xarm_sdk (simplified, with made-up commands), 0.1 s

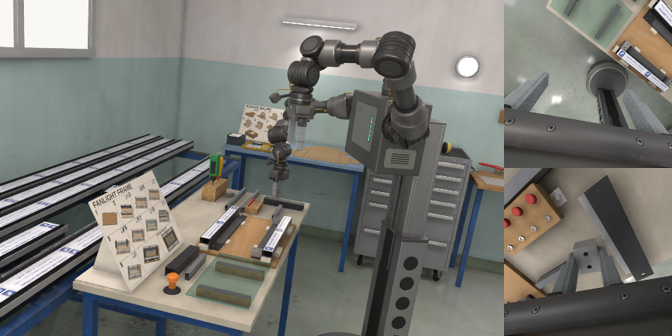R 360 -389 904, 0 0 -100, -68 -73 0, 29. L 489 367 1310, 0 0 -100, 0 -100 0, 110. Base. Camera 834 1790 1593, -15 -96 -25, -99 13 11
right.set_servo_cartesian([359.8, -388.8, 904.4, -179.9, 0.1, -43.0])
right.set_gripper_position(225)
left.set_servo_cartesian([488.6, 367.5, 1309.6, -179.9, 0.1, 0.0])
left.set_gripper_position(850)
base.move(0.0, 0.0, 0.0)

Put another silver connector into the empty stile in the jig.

right.set_servo_cartesian([403.9, -344.3, 909.2, -179.9, 0.1, -37.5])
right.set_gripper_position(0)
left.set_servo_cartesian([487.3, 367.8, 1310.0, -180.0, 0.0, 0.0])
base.move(-0.2, 0.0, 0.0)
